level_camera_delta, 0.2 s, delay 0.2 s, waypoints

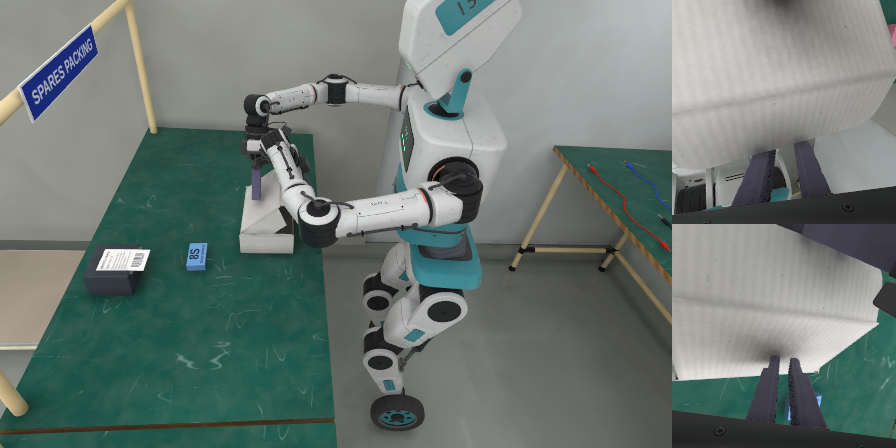R -163 790 1029, 2 91 -41, 7 -41 -91, 13. L -4 785 1050, 37 85 37, -22 -31 93, 23. Base. Camera 927, 6 65 76, 100 -10 0

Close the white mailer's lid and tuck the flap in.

R502504500501500499501 L479526498499500516499 B500500500
